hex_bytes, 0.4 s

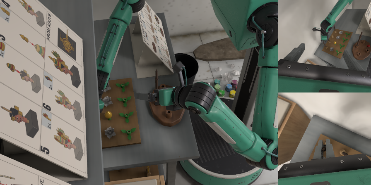R -290 1293 863, -37 87 -33, -67 0 74, 8. L 0 945 725, -64 55 53, 77 43 47, 110. Camera 1467, -4 79 61, 100 5 0

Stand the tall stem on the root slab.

8C47C663C7F680180AFFE800800800800800800000
